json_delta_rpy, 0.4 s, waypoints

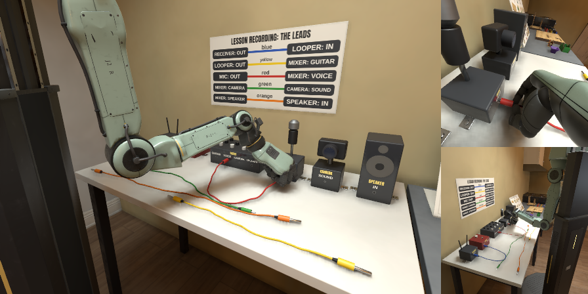R 575 142 18, 26 34 -90, 65 -75 -9, 0, tips 20 46 127, 25 65 131, 8 53 86, -14 49 77. Base. Camera 218 -553 375, 19 94 -30, 98 -20 -1

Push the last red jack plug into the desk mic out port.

{"arm": {"position": {"x": 9.8, "y": 13.1, "z": 1.3}, "rotation": {"roll": 0.0, "pitch": -0.2, "yaw": 0.4}, "thumb": {"thumb_x": 4.8, "thumb_y": 16.9, "thumb_z": -9.2}, "index": {"index_x": 4.5, "index_y": -19.8, "index_z": -13.4}, "middle": {"middle_x": 0.1, "middle_y": 0.1, "middle_z": -6.1}, "ring": {"ring_x": 0.0, "ring_y": 0.5, "ring_z": -4.6}}, "base": {"forward": 0.1, "left": 0.0, "turn_left": 0.0}}
